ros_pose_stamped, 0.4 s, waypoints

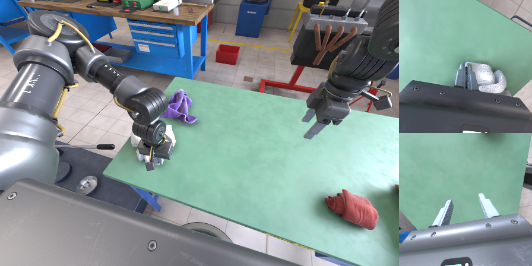R 503 -225 1011, 0 0 -100, -100 6 0, 60. L 361 249 815, 0 7 -100, -9 99 7, 3. Base. Head 15 52. Camera 122 18 1368, 59 16 -79, 26 -97 0
right_pose: {position: {x: 0.5027, y: -0.2251, z: 1.0106}, orientation: {x: -0.686, y: 0.728, z: 0.002, w: 0.000}}
right_gripper: {position: 0.0603}
left_pose: {position: {x: 0.3606, y: 0.2489, z: 0.8152}, orientation: {x: -0.044, y: 0.998, z: 0.035, w: 0.002}}
left_gripper: {position: 0.0026}
base: {forward: 0.0000, left: 0.0000, turn_left: 0.000}
head: {pan: 0.263, tilt: 0.907}

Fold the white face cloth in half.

right_pose: {position: {x: 0.5031, y: -0.2242, z: 1.0108}, orientation: {x: -0.686, y: 0.728, z: 0.002, w: 0.000}}
left_pose: {position: {x: 0.3615, y: 0.2505, z: 0.8181}, orientation: {x: -0.040, y: 0.999, z: 0.029, w: -0.001}}
left_gripper: {position: 0.0000}
head: {pan: 0.262, tilt: 0.907}
